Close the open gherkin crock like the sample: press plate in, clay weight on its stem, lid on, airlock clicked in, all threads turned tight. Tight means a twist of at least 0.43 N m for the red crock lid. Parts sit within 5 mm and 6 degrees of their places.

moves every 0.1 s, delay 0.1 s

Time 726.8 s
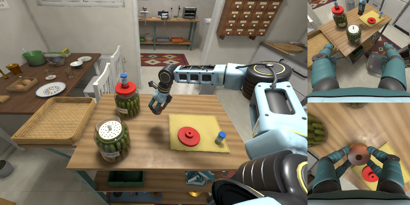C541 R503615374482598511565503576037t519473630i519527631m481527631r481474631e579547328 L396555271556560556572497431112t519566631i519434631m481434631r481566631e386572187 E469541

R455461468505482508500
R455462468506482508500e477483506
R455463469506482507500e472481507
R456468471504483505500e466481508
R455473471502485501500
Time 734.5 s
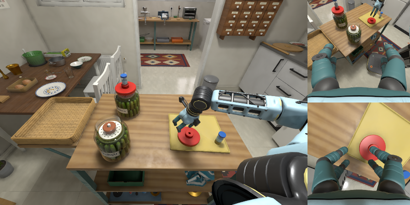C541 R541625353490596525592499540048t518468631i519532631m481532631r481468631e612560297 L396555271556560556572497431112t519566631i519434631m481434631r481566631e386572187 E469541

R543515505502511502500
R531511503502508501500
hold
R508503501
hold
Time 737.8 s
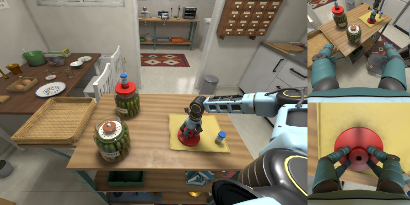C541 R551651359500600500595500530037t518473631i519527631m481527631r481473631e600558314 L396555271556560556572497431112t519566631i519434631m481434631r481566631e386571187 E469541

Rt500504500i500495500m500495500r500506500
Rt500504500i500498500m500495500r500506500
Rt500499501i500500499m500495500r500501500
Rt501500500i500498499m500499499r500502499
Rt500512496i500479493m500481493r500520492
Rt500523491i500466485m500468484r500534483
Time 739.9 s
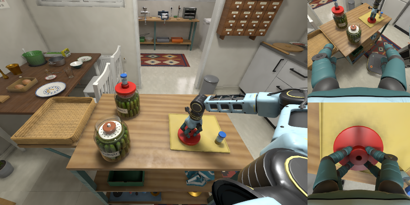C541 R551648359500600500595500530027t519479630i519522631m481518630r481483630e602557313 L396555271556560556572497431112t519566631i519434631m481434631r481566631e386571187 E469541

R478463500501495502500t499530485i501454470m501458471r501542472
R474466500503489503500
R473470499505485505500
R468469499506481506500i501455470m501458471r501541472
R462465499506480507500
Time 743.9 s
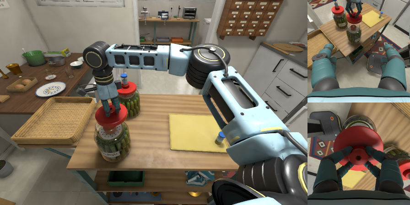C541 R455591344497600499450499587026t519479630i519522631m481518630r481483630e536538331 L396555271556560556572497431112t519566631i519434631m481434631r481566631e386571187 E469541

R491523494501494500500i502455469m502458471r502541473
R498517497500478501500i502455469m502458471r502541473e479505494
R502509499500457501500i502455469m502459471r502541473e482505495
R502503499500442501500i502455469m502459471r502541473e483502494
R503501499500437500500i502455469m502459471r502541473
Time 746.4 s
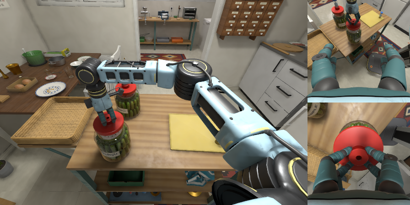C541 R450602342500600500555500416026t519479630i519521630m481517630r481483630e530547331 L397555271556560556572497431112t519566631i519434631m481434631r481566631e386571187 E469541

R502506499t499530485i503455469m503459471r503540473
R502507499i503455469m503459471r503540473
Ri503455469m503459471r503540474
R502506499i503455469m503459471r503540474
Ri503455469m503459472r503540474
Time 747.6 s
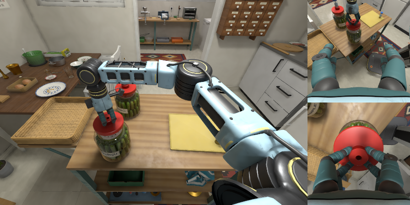C541 R450602342500600499555500416026t519479630i519521630m481517630r481483630e530547331 L396555271556560556572497431112t519566631i519434631m481434631r481566631e386571187 E469541

R501494498t499525489i503460476m504465478r504534481
R501497497t498521491i504465481m504470483r504529485
R501501497i504465481m504470484r504529486
R501505498t498523490i504463479m504467481r504532483
R501507499t499527488i503459475m504463477r504536479
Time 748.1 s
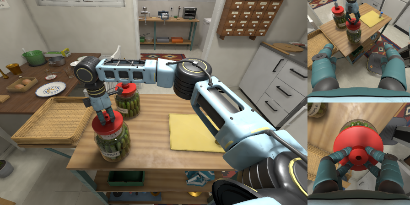C541 R449601341500600500554500416027t518478630i519521630m481518630r481482631e529547331 L396555271556560557572497431112t519566631i519434631m481434631r481566631e386571187 E469541

R502508499t499529486i503456471m503460473r503540475
R503507500t499531485i503455469m503459471r503541473
R503506500t499530485i503455469m503459471r503541473
R503506500i503455469m503459471r503541473
R502505500i503455469m503459471r503541473
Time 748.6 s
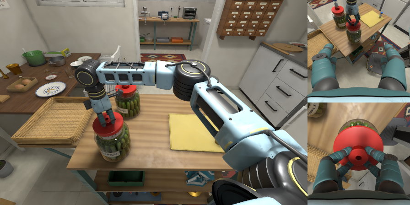C541 R449603341501600500555500416027t519478630i519521630m481517630r481482630e529547331 L397555271556560557572497431112t519566631i519434631m481434631r481566631e386571187 E469541

R502503499i503455469m503460472r503540473
Ri503455469m503461473r503539474
Ri503455469m503461473r503539474
Ri503455469m503461473r503539474
Ri503455469m503461473r504539474
R502501499500503500500i503455469m503461473r504539474
R502501500500522500500i503455469m503461473r504539474
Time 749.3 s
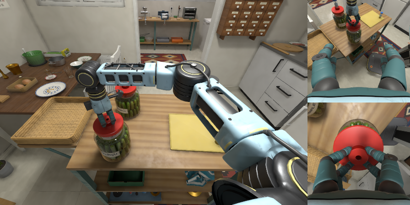C541 R449604341500600500554500416027t519478630i519521630m481516630r481484630e529548331 L396555271556560556572497431112t519566631i519434631m481434631r481566631e386571187 E469541

R501501500500543500500i503455469m503461473r504539474e483497493
R501501500500559500500i503455469m503461473r504539474
R502501501500565500500i503455469m504461473r504539474
R502501501500567500500i503455469m504461473r504539474e484497493
R502501501500567500500i503455469m504461473r504539474
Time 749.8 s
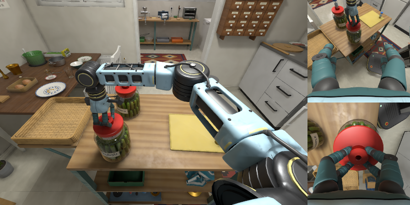C541 R449604342501600500487500401027t519478630i519521630m481516630r481484630e529548331 L396555271556560557572497431112t519566631i519434631m481434631r481566631e386572187 E469541

R502501501500567500500i503455469m504461473r504539474
R503501501500567500500i503455469m504461474r504539474e484498494
R503501500501567500500i503455469m504461474r504539474
R503501500501567500500i503455469m504461474r504539474e484496494
R503501500500567500500i503455469m504462474r504539474
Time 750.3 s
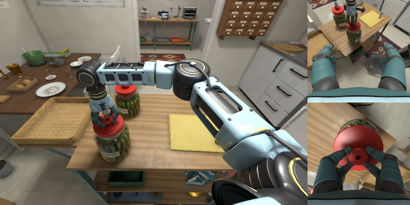C541 R449604342501600500409500458027t519478630i519521630m481516630r481484630e529547331 L396555271556560557572497431112t519566631i519434631m481434631r481566631e386572187 E469541

R503501500500567501500i503455469m504462474r504539474e485495494
R503501499500567501500i503455469m504462474r504539474
R503501499500567500500i504455469m504462474r504539474
R502501499500567500500i504455469m504462474r504539474e485497494
R502501499500567500500i504455469m504462474r504539474
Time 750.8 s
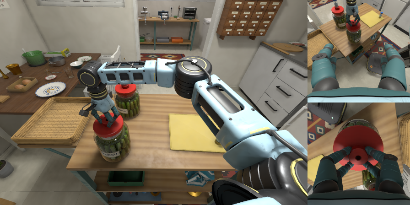C541 R450604342500600499416500554027t519478630i519521630m481516630r481484630e529545331 L396555271556560556572497431112t519566631i519434631m481434631r481566631e386572187 E469541

R502501498500567500500i504455469m504462474r504540474e485493493
R502501498500567500500i504455469m504462474r504540474
R501501498500567500500i504455469m504462474r504539474
R501501498500567500500i504455469m504462474r504539474
R501501498500567500500i504455469m504462474r504539474e484495493
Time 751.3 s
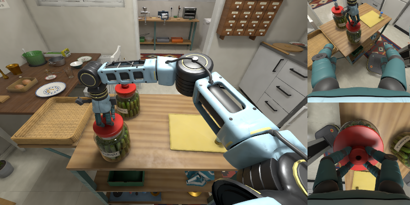C541 R450604342500600500500500600027t519478630i519521630m481516630r481484630e529543331 L396555271556560556572497431112t519566631i519434631m481434631r481566631e386572187 E469541

R500501499500567500500i504455469m504462474r504539474
R500501499500567500500i504455469m504462474r504539474
R500501499500563500500i504455469m504462474r504539474e483494492
R500501500500545500500i504455469m504462474r504539474
Ri504455469m504462474r504539474
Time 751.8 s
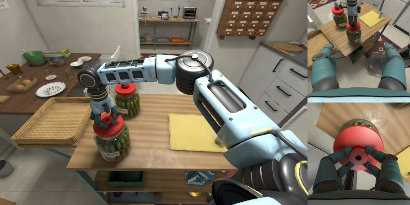C541 R450605341500600500583500556027t519478630i519521630m481516630r481484630e529541330 L396555271556560557572497431112t519566631i519434631m481434631r481566631e386572187 E469541

Ri504455469m504462474r504539474
Ri504455469m504462474r504539474
Ri504455469m504462474r504539474
Rt499524489i502463479m502469482r502531482
Rt500509498i501486496m501489496r501512496
R501500501t500499500i500501500m500501500r500499500
Rt500497500i500503500m500503500r500497500
R501501502500497500500t500495500i500504500m500503500r500495500
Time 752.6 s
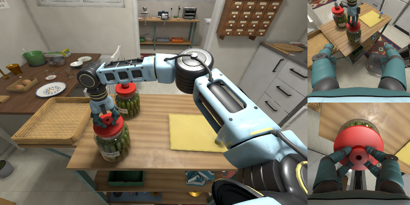C541 R450605341500600500589500545031t519477630i519524631m481519630r481482631e529540330 L396555271556560557572497431112t519566631i519434631m481434631r481566631e386572187 E469541

R501501502500478501500t499492501i500506500m500510500r500487500
R501501502500456501500t499493501i500507500m500512500r500486500
R502501501500441500500t499497501i500504500m500512500r500488500
R503501500501435500500i500501500m500505500r500496500e485504495
R504501499500434500500t500501500m500500501r500501500
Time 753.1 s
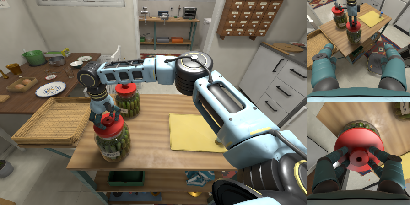C541 R450605342500600500556500583045t518469631i519531631m481532630r481468631e530542330 L396555271556560556572497431112t519566631i519434631m481434631r481566631e387572187 E469541

R503501499500434500500
R503501500500434500500
R502501500500434500500m500499500e484505495
R502501499500433500500
R502501499500433500500
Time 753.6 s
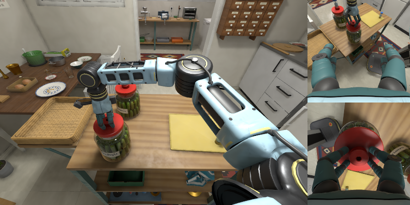C541 R450605342500600500461500592044t518470631i519530631m481530631r481470631e530544331 L396555271556560557572497431112t519566631i519434631m481434631r481566631e386572187 E469541

R503501500500433500500e484504495
R503501500500434500500
R503501500500434500500
R502501499500434500500e483503494
R502501499499434500500
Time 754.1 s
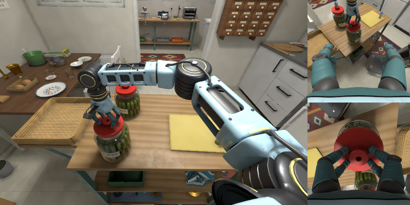C541 R450605342500600500401500516044t518470631i519530631m481530631r481470631e530546331 L396555271556560557572497431112t519566631i519434631m481434631r481566631e386572187 E469541

R502501500500434500500
R503501500500433500500e484501494
R503501500500433500500
R503501499500433500500
R502501499500434500500
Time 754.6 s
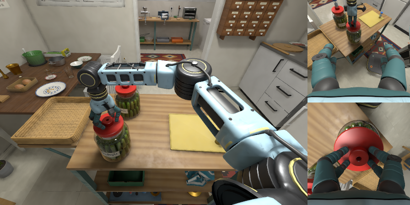C541 R450604342500600500433500426044t518470631i519530631m481530631r481470631e530547331 L396555271556560556572497431112t519566631i519434631m481434631r481566631e386571187 E469541

R502501499500434500500e482502494
R502501500500434500500
R503501500500434500500
R503501499500434500500e484500494
R503501499500433500500
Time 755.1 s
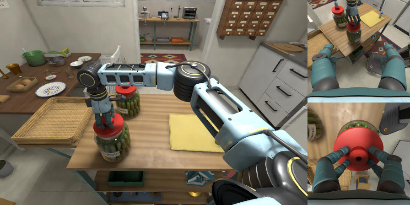C541 R450605342501600500526499403044t518470631i519530631m481530631r481470631e530548331 L396555271556560557572497431112t519566631i519434631m481434631r481566631e386571187 E469541

R502501499500437500500
R502501500500456501500
R502501500500477501500
hold
hold
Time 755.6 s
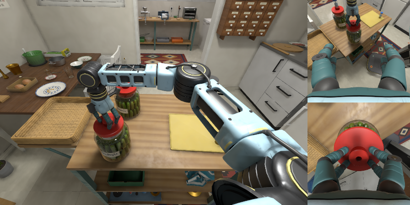C541 R450605342500600500582500442044t518470631i519530631m481530631r481470631e530549331 L396555271556560556572497431112t519566631i519434631m481434631r481566631e386571187 E469541

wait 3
R503501499
hold
hold
Rm500501500
hold
hold
Rt500505500i500496500m500495500r500505500
hold
Ri500495500
Rt500505500i500496500m500495500r500505500
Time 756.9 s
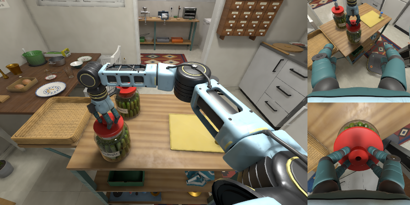C541 R450605342500600500582500442037t518474631i519527631m481527631r481473631e530549332 L396555271556560557572497431112t519566631i519434631m481434631r481566631e386571187 E469541

Rt500505500i500496500m500495500
Rt500505500i500496500m500495500r500504500
R503501499t500499500i500496500m500495500r500505500
Rt500501500i500499500m500498500r500501500
Rt500514495i500481493m500481493r500519493
Rt500526489i500466483m500466482r500535482
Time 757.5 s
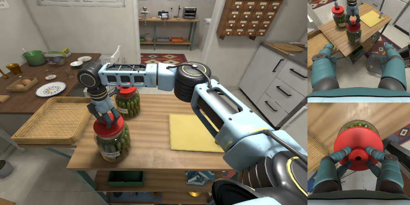C541 R450604342500600500582500442031t518476631i519523631m481522631r481477631e530549332 L397555271556560557572497431112t519566631i519434631m481434631r481566631e386571187 E469541

Rt500526488i500465482m500465481r500537480
Rt500526488i500464480m500464479r500537479
R503500500500512500500t499528486i500460476m500461476r500540476
R503500500500533500500t499530484i500457472m500458472r500543472e482497494
R503500500501551500500
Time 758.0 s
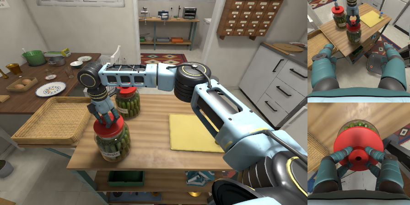C541 R450605342500600500580500440025t519480630i519521630m481519630r481480630e530549331 L397555271556560557572497431112t519566631i519434631m481434631r481566631e387571187 E469541

R503500500501561500500e483494493
R504500499500564500500r500542472
R504500499500565500500
R504500499500565500500
R504500499500565500500e483496494
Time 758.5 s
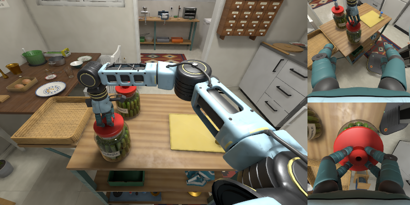C541 R450604341500600500498500400024t519480630i519521630m481519630r481480630e531548331 L397555271556560556572497431112t519566631i519434631m481434631r481566631e387571187 E469541

R504500499500565500500e482496494
R504500499500565499500e482495493
R504500499500565499500e482497493
R504501499500565500500e483495493
R504501498500565500500
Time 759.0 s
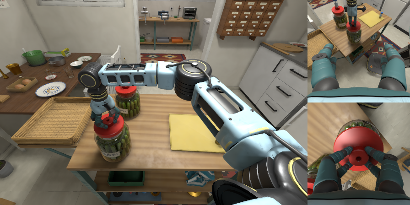C541 R450605342500600500421500438024t519480630i519521630m481519630r481480630e531547331 L397555271556560557572497431112t519566631i519434631m481434631r481566631e387572187 E469541

R504501498500565500500
R504502498499565500500
R504502498499565500500e483497494
R503502498499565500500
R503502498500565499500
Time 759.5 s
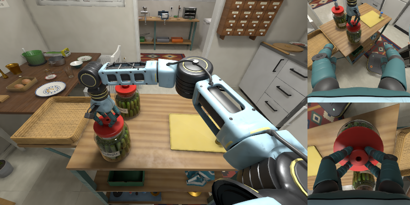C541 R450605342499600500405499531024t519480629i519521630m481519630r481481630e531545331 L397554271556560556572497431112t519566631i519434631m481434631r481566631e387571187 E469541

R503502498499565500500
R503503498499565500500e483498494
R503503498499557500500
R503503498500543500500
R503503499500530500500
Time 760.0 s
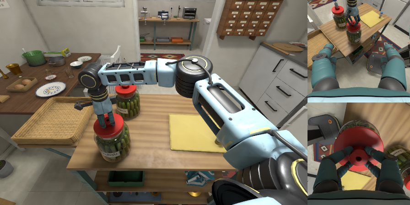C541 R450606342500600500477500597024t519480629i519521630m481519630r481481630e530544331 L396555271556560557572497431112t519566631i519434631m481434631r481566631e386572187 E469541

R503503499499523500500t499529486i501457471m501458471r501542472
R503502499499521501500
R503502499499520501500e484498494
R502502499500520500500
R502503499500521500500
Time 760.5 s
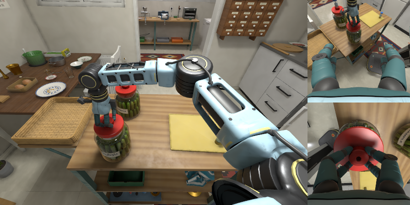C541 R450606342500600500509500600024t520480630i519521630m481519630r481481630e530544331 L397555271556560556572497431112t519566631i519434631m481434631r481566631e386572187 E469541

R502503499500521500500
R502503499500521501500
R502503499499518501500
Ri501457471m501458471r501541472
Ri501457471m501458472r501541473
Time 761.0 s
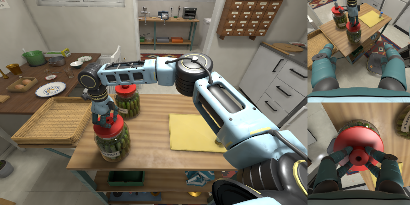C541 R450606342500600501537500593025t520480630i519521630m481519630r481481630e530543331 L396555271556560557572497431112t519566631i519434631m481434631r481566631e386571187 E469541

R502502499500503500500i501457471m501458472r501541473
Ri501457471m501458471r501541472
Ri501457471m501458471r501541472
Ri501457471m501458472r501541473
Rt499516494i501475489m501476489r501523489
Rt500501500i500501500m500501500r500500499
R502501499t500498500i500502500m500502500r500498500
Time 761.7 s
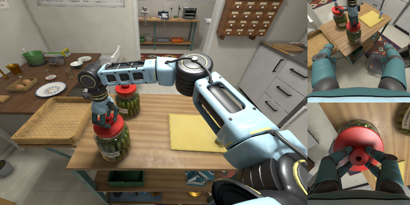C541 R450605342500600501541499591026t519479630i519521630m481520630r481480630e530543331 L396555271556560557572497431112t519566631i519434631m481434631r481566631e386571187 E469541

Rt500496500i500504500m500503500r500497500
R503493499t500493500i500506500m500507500r500493500
R503480500t500492501i500507501m500508501r500491501
R506471500t499495501r500493501
R512470500i500503501e494483494
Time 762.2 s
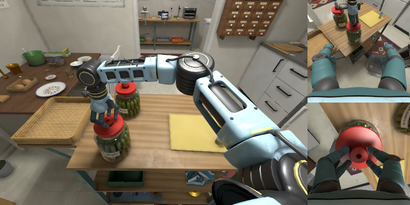C541 R450601342500600500542500591042t519471631i519528631m481528631r481472630e530542330 L396555271556560556572497431112t519566631i519434631m481434631r481566631e386571187 E469541

R522477500500502500500i500501500m500501500r500499500
R532486500501505501500
R543496501502510501500
R552504501503515502500
R559509501504518502500
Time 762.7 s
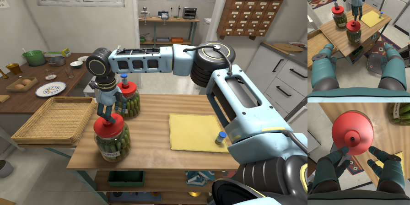C541 R462594342499600502549499587044t518470631i519530631m481530631r481470631e541536332 L397555271556560556572497431112t519566631i519434631m481434631r481566631e386571187 E469541

R564512501504518502500
R567514501504518502500e548500496
R568515502503517502500
R568516502503517501500
R568516502503517501500
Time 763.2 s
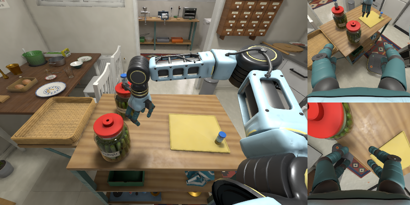C541 R488599343496599509570496571044t518470631i519530631m481530631r481470631e568538331 L396555271556560557572497431112t519566631i519434631m481434631r481566631e386571187 E469541

R569516502504517501500
R569516501504517502500
R569515501504517502500
R569515501504518501500
R569516502503518501500
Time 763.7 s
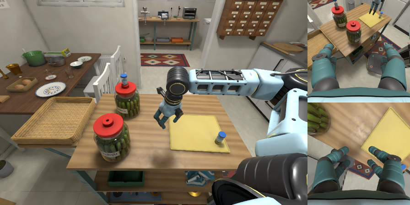C541 R520605343496598517587495549044t518470631i519530631m481530631r481470631e600550315 L396555271556560556572497431112t519566631i519434631m481434631r481566631e386572187 E469541

R568516502503517501500
R568516502504517501500
R568516502504517501500e527527447
R569516502504517501500e520527445
R569516502504517502500e513524445
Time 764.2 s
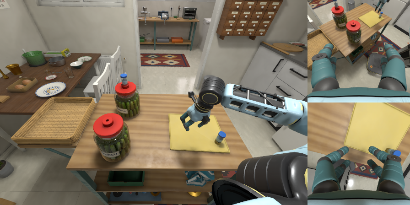C541 R545611344498597523596496527044t518470631i519530631m481530631r481470631e613561294 L396555271556560556572497431112t519566631i519434631m481434631r481566631e386571187 E469541

R569516502504518501500e509519446
R569516501504518501500e505514448
R567515502504517501500e501511454
R565515502504516501500e498508460
R558514502503514501500e497506469
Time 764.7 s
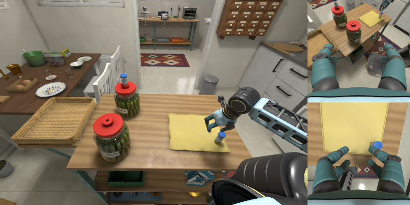C541 R574617345501596529600499502044t518470631i519530631m481530631r481470631e617570268 L396555271556560556572497431112t519566631i519434631m481434631r481566631e386572187 E469541

R550512501503512501500e496504476
R536509501502509500500e498502484
R521505500e499500491
Re500499497
hold
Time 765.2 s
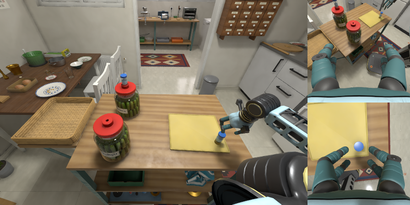C541 R590620345504595532599500487044t518470631i519530631m481530631r481470631e616573257 L396555271556560556572497431112t519566631i519434631m481434631r481566631e385572187 E469541

hold
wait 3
R501502501
hold
R501502501
R501502501
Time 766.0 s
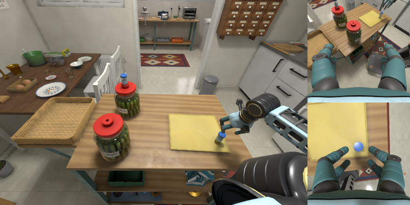C541 R590620345505595532599500487044t518470631i519530631m481530631r481470631e616572258 L396555271556560557572497431112t519566631i519434631m481434631r481566631e386571187 E469541

hold
hold
R502506503496500501500t500503499i500495499m500495499r500505499
R502511505491500502500t500514496i500479494m500479494r500521494
R503516508487500502500t500505499i500492499m500492499r500508499
R503519510484500502500t500516496i500476492m500476492r500523492
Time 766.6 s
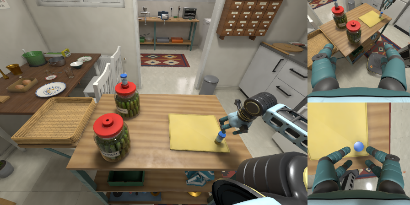C541 R590623346503597526599500487026t518477629i519520629m481520629r481480629e617572261 L396555271556560557572497431112t519566631i519434631m481434631r481566631e386571187 E469541

R503521511482499503500t500495502i500508503m500509503r500492503
R502522510482499503500
R502527509486500502500t500491503m500515504e497494534
R502531507492500501500e497497523
R502530504e498500511
